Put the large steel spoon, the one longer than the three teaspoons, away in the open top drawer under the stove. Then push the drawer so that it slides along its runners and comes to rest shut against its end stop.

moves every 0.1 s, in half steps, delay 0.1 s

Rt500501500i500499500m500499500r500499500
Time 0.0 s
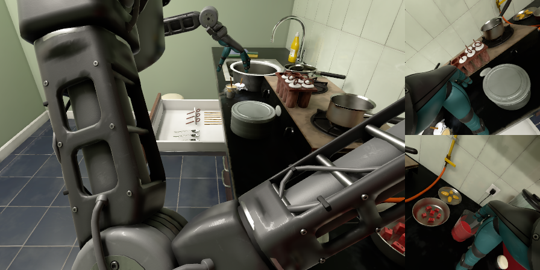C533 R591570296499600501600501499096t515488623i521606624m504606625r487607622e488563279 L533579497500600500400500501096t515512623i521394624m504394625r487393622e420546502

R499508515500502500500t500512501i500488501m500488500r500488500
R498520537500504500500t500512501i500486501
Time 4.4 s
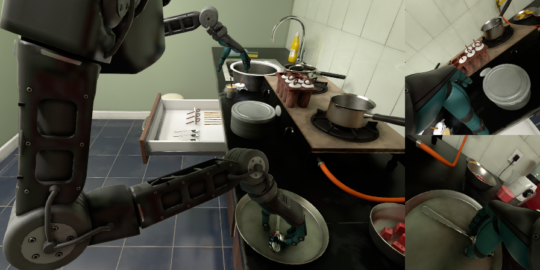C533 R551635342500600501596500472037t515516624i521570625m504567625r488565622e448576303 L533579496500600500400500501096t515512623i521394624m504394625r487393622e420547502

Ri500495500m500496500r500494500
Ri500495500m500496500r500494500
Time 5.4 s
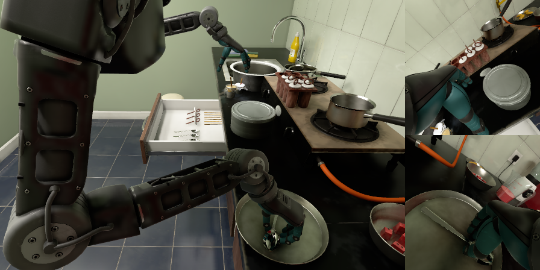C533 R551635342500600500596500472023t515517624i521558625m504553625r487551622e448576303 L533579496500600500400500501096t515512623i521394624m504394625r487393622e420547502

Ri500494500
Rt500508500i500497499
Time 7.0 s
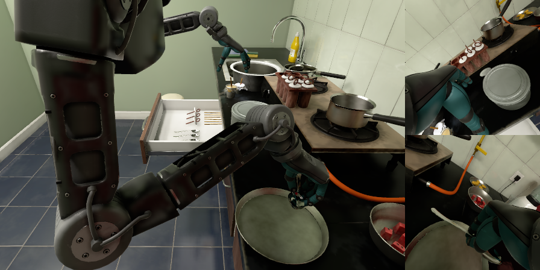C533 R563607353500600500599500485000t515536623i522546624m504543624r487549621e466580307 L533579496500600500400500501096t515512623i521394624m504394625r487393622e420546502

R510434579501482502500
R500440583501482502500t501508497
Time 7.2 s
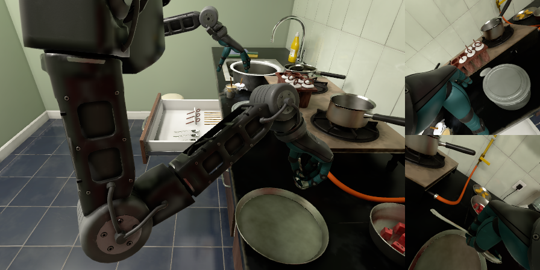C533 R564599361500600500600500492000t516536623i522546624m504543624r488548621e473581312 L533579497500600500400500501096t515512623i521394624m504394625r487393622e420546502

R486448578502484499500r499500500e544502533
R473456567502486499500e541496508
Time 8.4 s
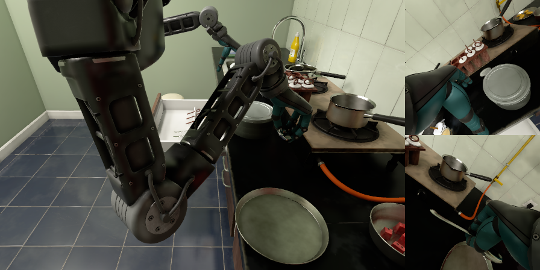C533 R556587380500600500600500506000t516537622i522546624m504543624r488547621e480581316 L533579497500600500400500501096t515512623i521394624m504394625r487393622e420546502

B500508519
B500513530
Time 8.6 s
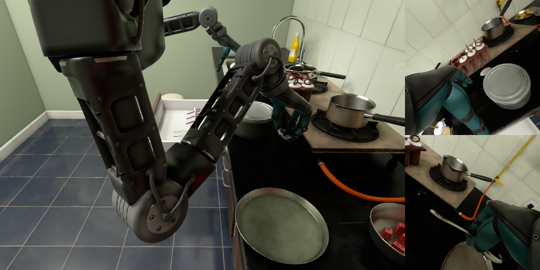C533 R556587381500600500600500507000t516537622i522546624m504543624r488547621e481581317 L532579498500600500400500500096t515512623i521394624m504394625r487393622e419546502

B500518540
B501522549
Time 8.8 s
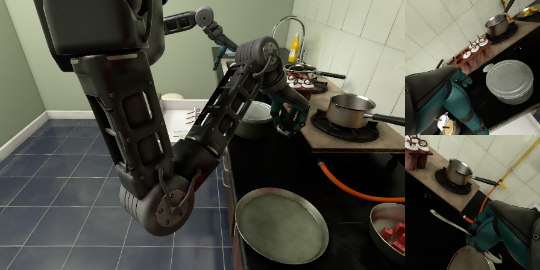C533 R557587387500600500599500511000t516537622i522546624m504543624r488547621e484581320 L528579503500600500400500496096t515512623i521394624m504394625r487393622e414546503

B502526557
B503530564
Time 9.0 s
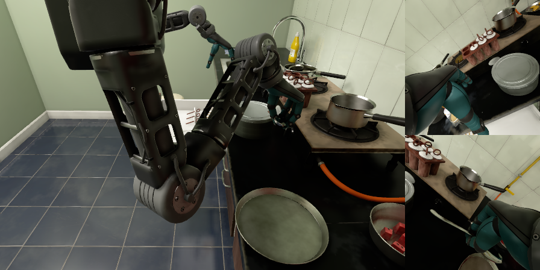C533 R557587399500600500598500518000t516537622i522546624m504543624r488547621e489581327 L520579512500600500401500489096t515512623i521394624m504394625r487393622e407546504

B505533570
B507535575
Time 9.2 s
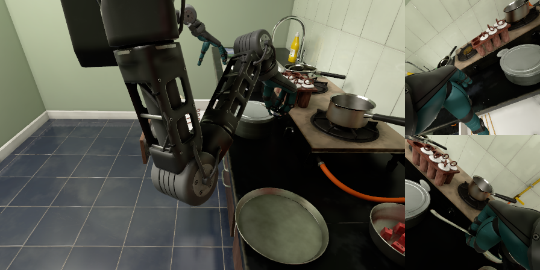C533 R556587419500600500595500530000t516537622i522546624m504543624r488547621e499581342 L506579527500600500403500477096t515512623i521394624m504394625r487393622e392547505

B509537579
B512537581
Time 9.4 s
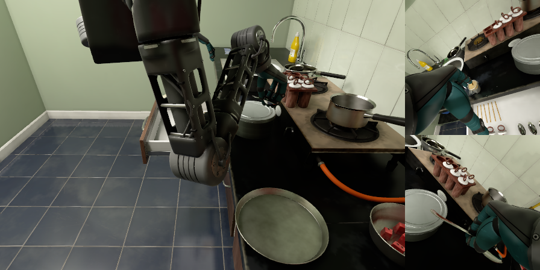C533 R554587433500600500593500538000t516537622i522546624m504543624r488547621e503581349 L495579537500600500405501469096t515512623i521394624m504394625r487393622e386547505

B514537582
B516536582
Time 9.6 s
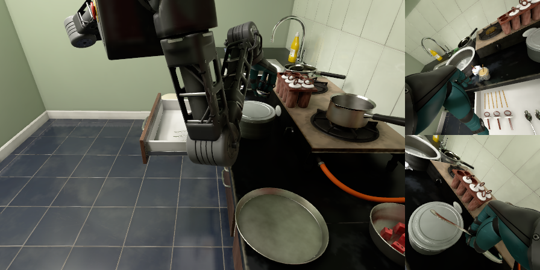C533 R550587458500600500586500551000t516537622i522546624m504543624r488547621e513581371 L476579552500600500411501455096t515512623i521394624m504394625r487393622e370547504

B518534581
B519531577
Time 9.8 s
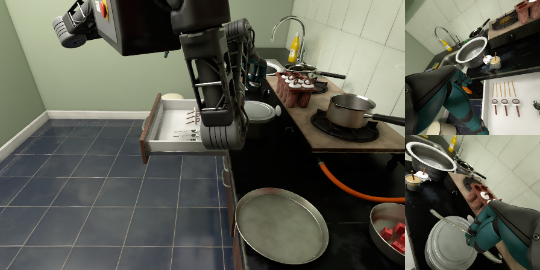C533 R546587473500600500581500559000t516537622i522546624m504543624r488547621e517581379 L464579559500600500415501447096t515512623i521394624m504394625r487393622e366547502

B520528572
B519524567
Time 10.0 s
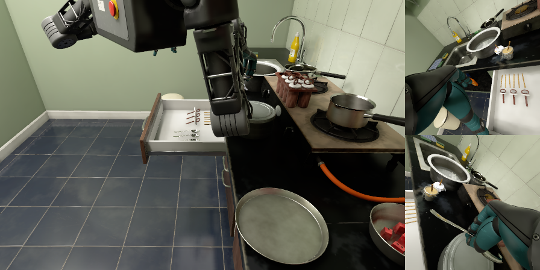C533 R539587495500600500571500570000t516537622i522546624m504543624r488547621e524581401 L445579569500600500424501436096t515512623i521394624m504394625r487393622e355547498

B518521561
B516517553
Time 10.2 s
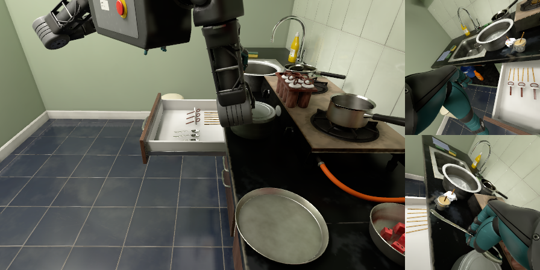C533 R533587510500600500564500577000t516537622i522546624m504543624r488547621e528581413 L433579574500600501430501428096t515512623i521394624m504394625r487393622e350547494

B514513543
B511510534
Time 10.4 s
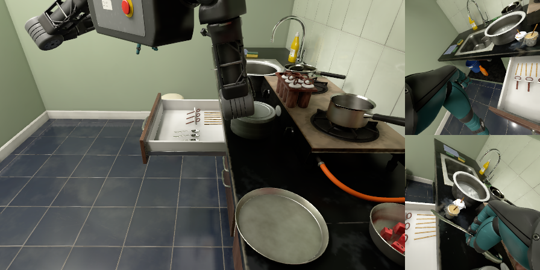C533 R528587520500600500558500581000t516537622i522546624m504543624r488547621e530581423 L423579576500600500436501423096t515512623i521394624m504394625r487393622e347547491

B508507524
B505504514
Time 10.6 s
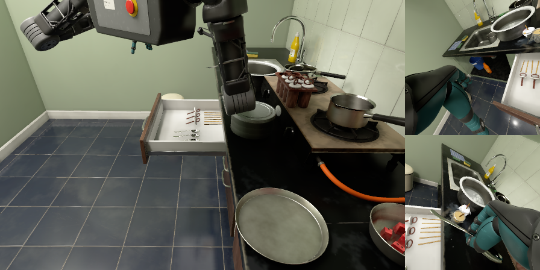C533 R525587525500600500555500583000t516537622i522546624m504543624r488547621e530581426 L418579577500600500439501421096t515512623i521394624m504394625r487393622e346547490

hold
hold
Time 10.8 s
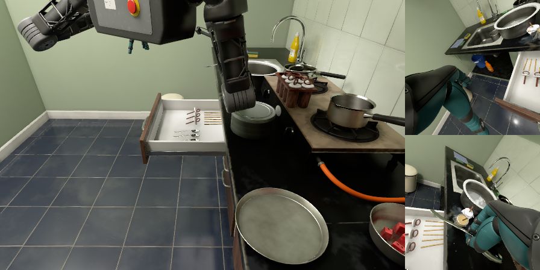C533 R523587528500600500553500585000t516537622i522546624m504543624r488547621e531581429 L415579578500600500441500420096t515512623i521394624m504394625r487393622e345547489

hold
hold
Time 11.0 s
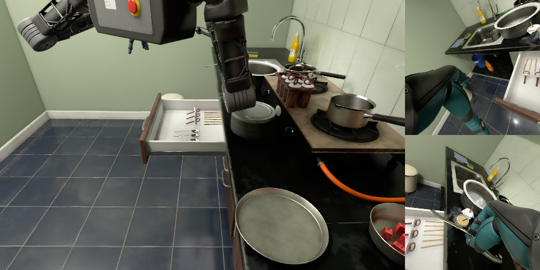C533 R523587528500600500553500585000t516537622i522546624m504543624r488547621e531581429 L415579578500600500441500420096t515512623i521394624m504394625r487393622e345546489

hold
R478516504500496500500 L492526490502508499500e520518467
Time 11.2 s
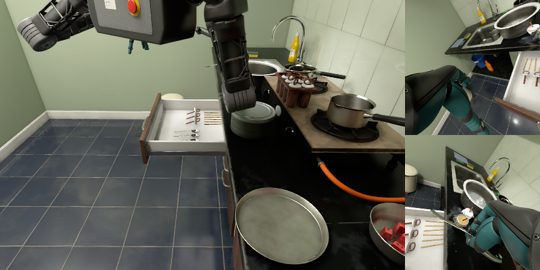C533 R523587528500600500553500585000t516537622i522546624m504543624r488547621e531581429 L415579578500600500441500420096t515512623i521394624m504394625r487393622e345546489

R452536509500494500500 L482556479501516497500e541536436
R431552510500490500500e494502500 L475584467503522497500e548532421
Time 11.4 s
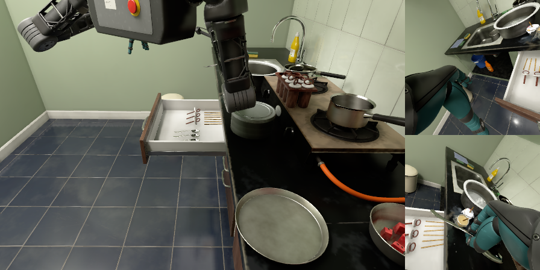C533 R520589529500600500552500586000t516537622i522546624m504543624r488547621e529581429 L414582577500600501438501422096t515512623i521394624m504394625r487393622e349550482

R420558514500488500500e505500507 L472596463505526496500e547524423
R416562516500488500500e492502507 L469602462505530496500e536510436
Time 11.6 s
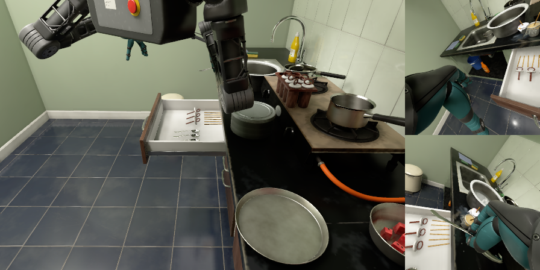C533 R514593529500600500549500587000t516537622i522546624m504543624r488547621e529581429 L412589574502600501433502426096t515512623i521394624m504394625r487393622e351552478

R412566515500488500500e472504506 L469604460503530497500e535510451
R412570515501488502500e466504506 L467604461503530497500e524506468
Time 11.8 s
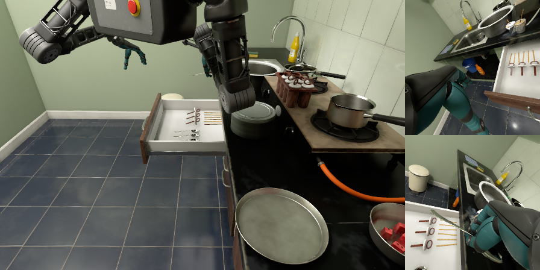C533 R504602531500600500545500589000t516537622i522546624m504543624r488547621e527581430 L408603569504600503423505436096t515512623i521394624m504394625r487393622e357553469

R418572515503488501500e469504507 L470604460503530497500e509500484
R424576515502488499500 L469604460503530497500e497498499
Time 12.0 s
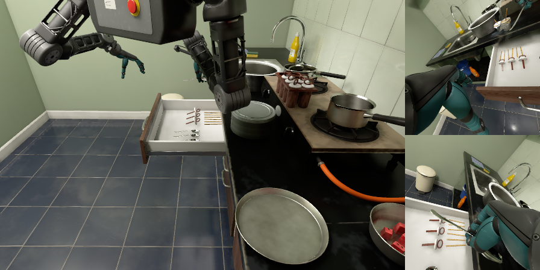C533 R496607532500600499542501591000t516537622i522546624m504543624r488547621e525582431 L406611566505600504419507442096t515512623i521394624m504394625r487393622e358554467

R428582513500488500500 L467604461502530495500e498504507
R438590512501490502500 L469604460502530495500e503512514
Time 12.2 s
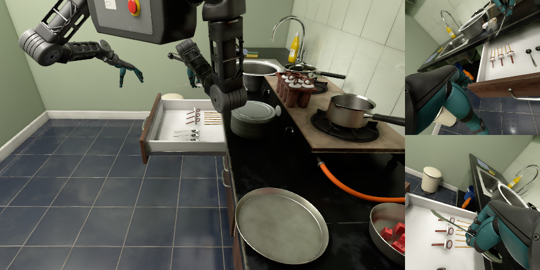C533 R488616534500600500538500593000t516537622i522546624m504543624r488547621e522582432 L403622562507600504413508452096t515512623i521394624m504394625r487393622e358554467

R448596510501490502500 L473602456502530495500e509518518
R458602507500490500500 L476602451501530497500
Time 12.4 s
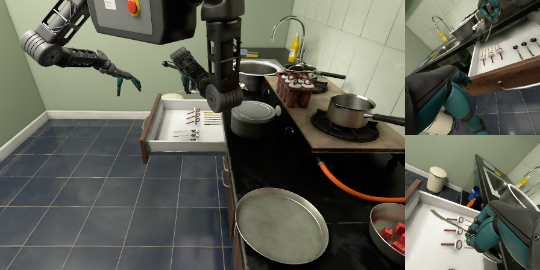C533 R481625535500600500534500594000t516537622i522546624m504543624r488547621e519582433 L399633558510599504408511462096t515512623i521394624m504394625r487393622e358555468

R466604506502492499500 L479598448501530497500
R476604504501494502500 L484594444501528496500
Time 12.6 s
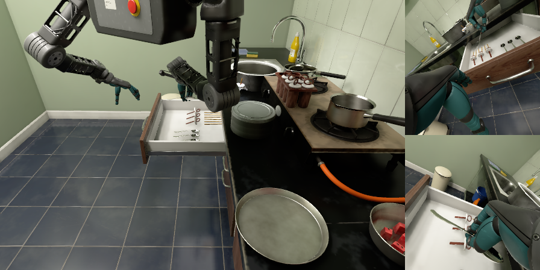C533 R476639536501600500530500596000t516537622i522546624m504543624r488547621e515582435 L396647552512599503404513475096t515512623i521394624m504394625r487393622e360558471

R486600503501494502500 L493588439501526496500
R494590502500494500500 L499576439501522497500
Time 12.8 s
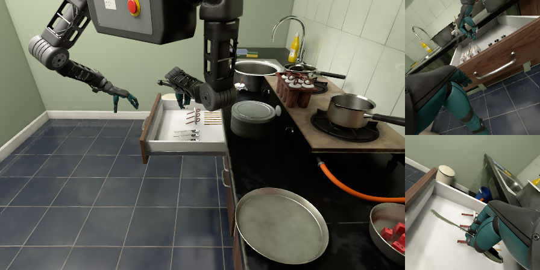C533 R474647536500600500528500596000t516537622i522546624m504543624r488547621e514582436 L395655548514599503403515482096t515512623i521394624m504394625r487393622e361560472

R499580503502496499500e494496524 L502562442499516498500
R498568501501496502500e502494529 L506548447499514498500
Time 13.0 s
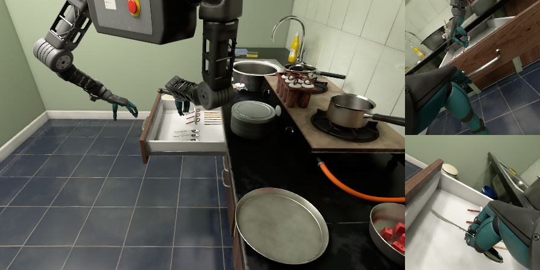C533 R473657536500600500526500597000t516537622i522546624m504543624r488547621e512582438 L395663541516599502402516490096t515512623i521394624m504394625r487393622e364562473

R500556500e507494531 L509536454499510498500
R499542503500498500500e510494533 L510526462500508500500
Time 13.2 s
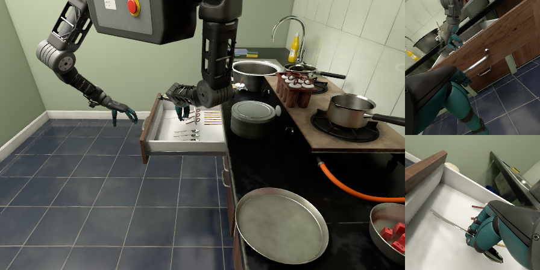C533 R473665536500600500525500597000t516537622i522546624m504543624r488547621e512581441 L395669535517599501402517495096t515512623i521394624m504394625r487393622e365563474

R496532501t501506499i499495498e508494529 L507520472e499500498
R498518501t500502500i499498500e506494517 L503510484500502500500e494496502
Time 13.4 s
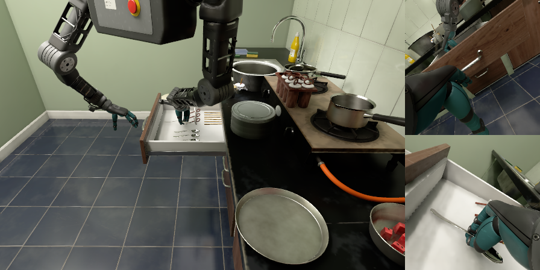C533 R473670536500600500524500597000t516537622i522546624m504543624r488547621e513581445 L396672531518598501402518498096t515512623i521394624m504394625r487393622e367564473

Rt500499500i500501500m500501500r500501500
Rt500497499i501504500m500504500r500503500
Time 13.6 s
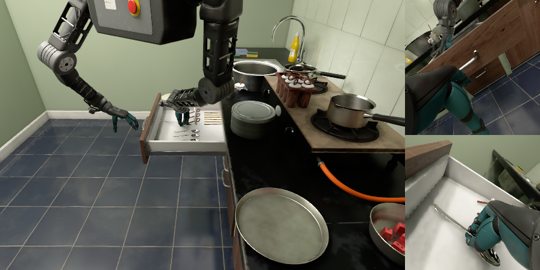C533 R473672536500600500524500597000t516536623i522546624m504543624r488547621e513580447 L397673529518598500402518499096t515512623i521394624m504394625r487393622e366564473

Rt500496499i501506500m500506500r500506500
Rt500485501i502525501m499524502r500518500
